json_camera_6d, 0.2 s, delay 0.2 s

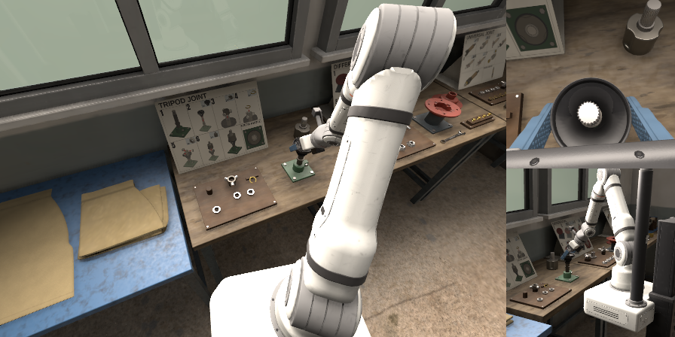R 192 -88 874, -24 9 97, 93 -28 25, 83. Camera 1575, 0 -64 -76
{"arm": {"position": [0.192, -0.088, 0.874], "rotation": [-0.289, -0.957, 0.014, 0.928, -0.277, 0.250], "gripper": 0.083}}

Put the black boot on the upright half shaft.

{"arm": {"position": [0.192, -0.076, 0.888], "rotation": [-0.289, -0.957, 0.014, 0.928, -0.276, 0.250], "gripper": 0.073}}
